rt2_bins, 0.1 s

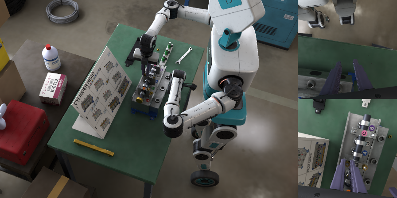R 457 -39 980, 0 0 -100, -98 18 1, 12. L 290 116 920, 0 -1 -100, -3 100 -1, 32. Base. Camera 401 1168 2517, 1 -56 -83, -100 -8 4

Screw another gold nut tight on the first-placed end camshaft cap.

0 128 128 128 128 128 85 255 128 128 128 128 128 128 191 128 128 128
